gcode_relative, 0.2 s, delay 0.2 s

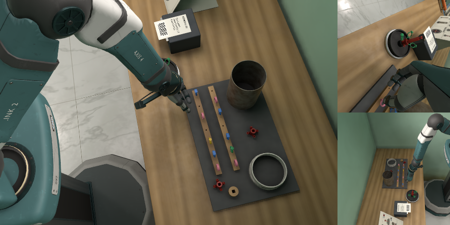R 480 159 90, 33 -47 -82, 13 88 -46, 22, tips 15 29 125, 24 65 126, 6 65 125. Base. Camera 418 -187 945, 1 36 -93, 97 -22 -8

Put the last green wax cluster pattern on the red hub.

G91 G1 X7.9 Y-12.6 Z0.5 A3.4 B-0.8 C-7.7 S22.1
